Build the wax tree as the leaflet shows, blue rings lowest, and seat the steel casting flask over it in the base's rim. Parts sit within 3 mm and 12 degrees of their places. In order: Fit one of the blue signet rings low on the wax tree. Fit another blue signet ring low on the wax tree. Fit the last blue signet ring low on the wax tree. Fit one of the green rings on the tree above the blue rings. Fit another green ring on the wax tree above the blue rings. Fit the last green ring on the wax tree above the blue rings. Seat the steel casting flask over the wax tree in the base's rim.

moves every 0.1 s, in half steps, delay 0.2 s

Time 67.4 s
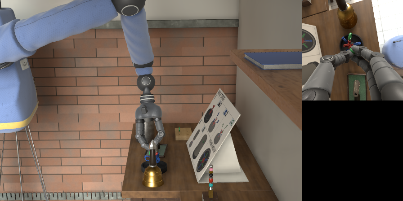C515 R497659672508593463404517523000t500493676i515504677m485504678e478510623

Rt500489500i500512500m500512500
Rt500491500i500510500
hold
hold
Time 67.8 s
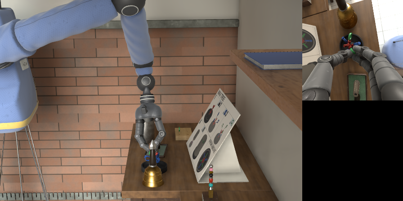C515 R497659672508593463404517523005t500485676i515512678m485512678e478510623

hold
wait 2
R496480506
R493464508
R495454512
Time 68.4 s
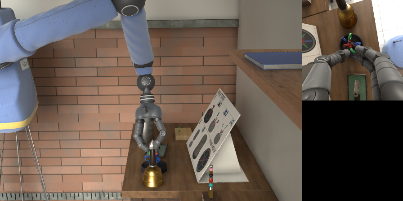C515 R497659672508593463404517523014t500481676i515517678m485517678e478510623

R501456516504502498500
R510472533508508497500
R519492549512514495500e504508500
R529502572521522493500e508518503
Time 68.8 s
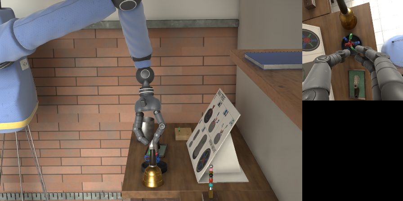C515 R497651674508593464404518524014t500481676i515517678m485517678e476505622

R534504591527526492500
R537504601529528492500
R537504603528530494500
R539504605530532496500e514542497
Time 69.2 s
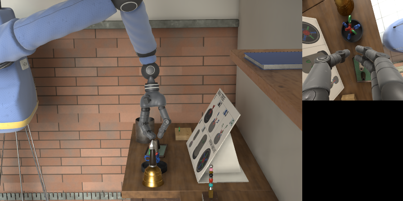C515 R503650689508597476410517540014t500481676i515517678m485517678e477507622

R539506603532530496500e514544497
R539506605532530496500e516550497
R539506605532532498500e518558501
R539506607532532500500e518562503
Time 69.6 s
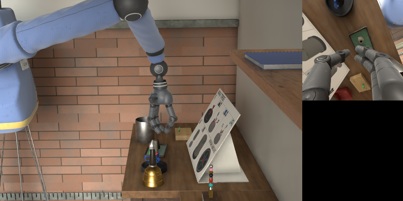C515 R512652711507600494422509562014t500481676i515517678m485517678e480515624

R539506605532530502500e516562501
R539508605532532504500e516564503
R539508603532532504500e516566507
R537506601532528506500
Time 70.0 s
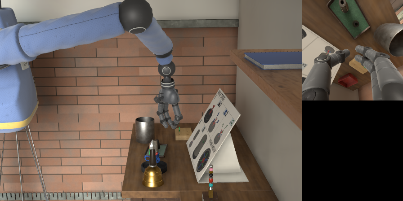C515 R521653734508599514438493578014t500481676i515517678m485517678e484526626

R536506595530526506500
R529506576524522506500
R522504562520518505500
R513510539514512503500
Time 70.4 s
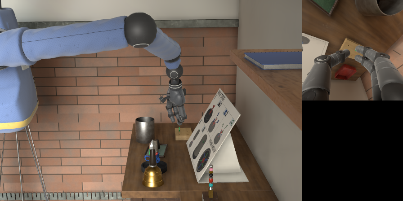C515 R529655755508594533457473586014t500481676i515517678m485517678e487539630

R504518522508506501500e504528506
R499516510
R500508504
hold
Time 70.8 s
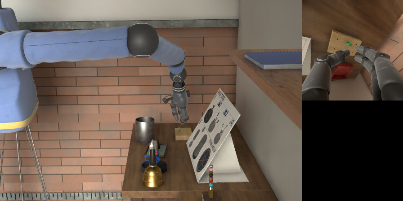C515 R533658765508591541466463587014t500481676i515517678m485517678e489547632

R498500500
hold
hold
hold
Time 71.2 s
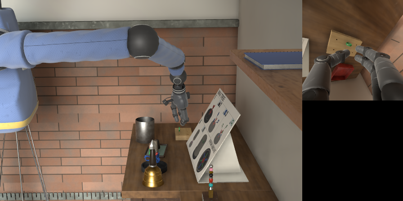C515 R533659765508590542466463586014t500481676i515517678m485517678e489547632

R496512502t500497500i500504500m500504500
R496524502
R496530502t500497500m500503500
R498524502
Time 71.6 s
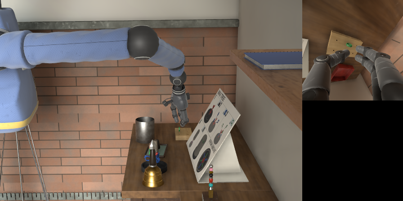C515 R533661765508590542466463586017t500480676i515519678m485519678e489548632

R498518502
R498508500
R496502500
hold
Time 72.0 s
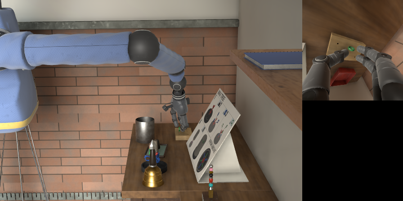C515 R533666765508590542466463586021t500478676i515521678m485521678e489552632

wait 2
R498500502t500504500i500495500m500495500
R498502502
Rt500504500i500495500m500495500
R498500502t500504500i500495500m500495500
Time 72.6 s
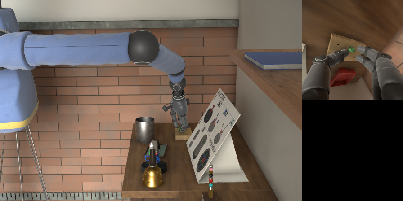C515 R533667765508590542466463586019t500478676i515520678m485520678e489553632

R498502502t500504500i500495500m500495500
Rt500504500i500495500m500495500
Rt500504501i500495500m500495500
Rt500504501i500495500m500495500
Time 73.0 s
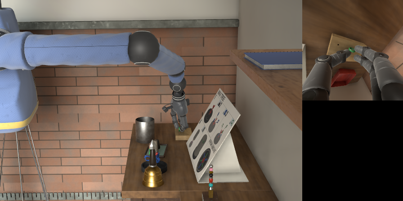C515 R533667765508590542466463586007t500484676i515514678m485514678e489553632

Rt500504500i500496500m500496500
Rt500502499i500498499m500498499
Rt500505498i500496498m500496498
Rt500507497i500494498m500494498
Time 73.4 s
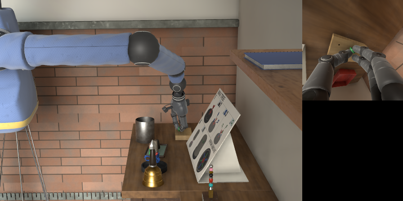C515 R533668765508590542466463586000t500489677i515509678m485508678e489553632

hold
R498496502
R498484502t500505498m500496498
R498468502i500496498e500482502
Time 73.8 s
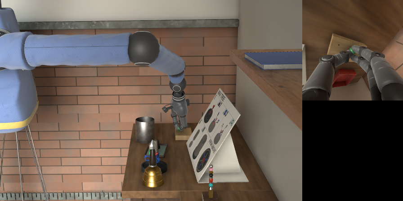C515 R533668765508590542466463586000t500493675i515505677m485505677e489553632

R498450500m500496498e498470500
R498442498500502502500e496468494
R493454481498506506500
R493466461497510510500
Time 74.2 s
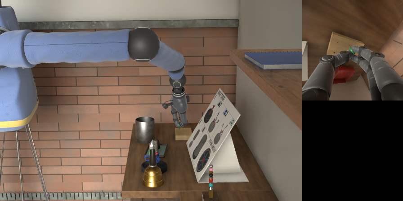C515 R533662765508590542466463586000t500493675i515505677m485505677e489549632

R486484435495518518500
R484488409492524524500e488498445
R481488392490528527500e483490433
R480488382488532527500e481492433
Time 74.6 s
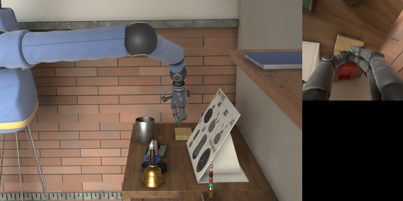C515 R531655756505592540476462590000t500493675i515505677m485505677e487545625

R478488380486532529500e480496436
R478486382486532529500e478492436
R478488382484534529500e478492442
R480488380482532527500e478492446
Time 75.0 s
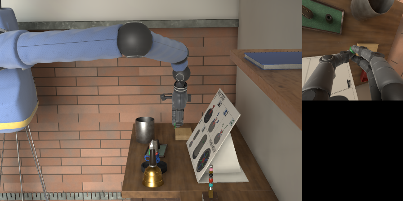C515 R527653732495594533504467594000t500493675i515505677m485505677e483543610

R480488378482532527500e476490446
R478488382482532527500
R478488382480534525500
R480488380478534525500e478464468
